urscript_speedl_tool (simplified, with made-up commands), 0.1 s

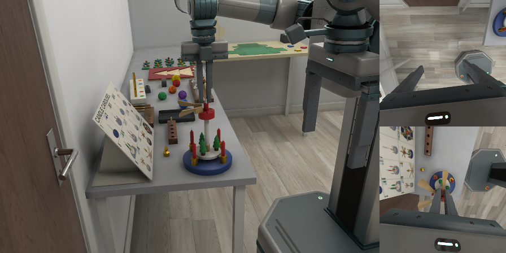R 31 330 905, 0 100 -2, 99 0 10, 11. L 243 281 518, 0 100 0, -22 0 97, 128. Base. Camera 541, -2 42 91, 100 4 0

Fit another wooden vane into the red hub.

right: speedl(in_tool([0.118, -0.063, -0.016, 0.01, 0.00, 0.44]), a=5)
right: rq_move(233)
left: speedl(in_tool([0.000, 0.000, 0.000, 0.00, 0.00, 0.00]), a=5)
left: rq_move(0)
set_base([0.000, 0.000, 0.00])
